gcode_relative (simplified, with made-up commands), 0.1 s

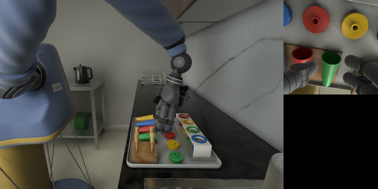R 649 -294 941, -28 3 -96, -1 -100 -3, 43, tips 0 -33 177, 15 32 178, -15 32 178. Base. Camera 525 -839 1219, 9 96 -26, 100 -9 1

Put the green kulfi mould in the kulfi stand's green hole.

G91 G1 X-5.3 Y-0.2 Z-8.1 A-0.2 B-0.6 C0.0 S43.0
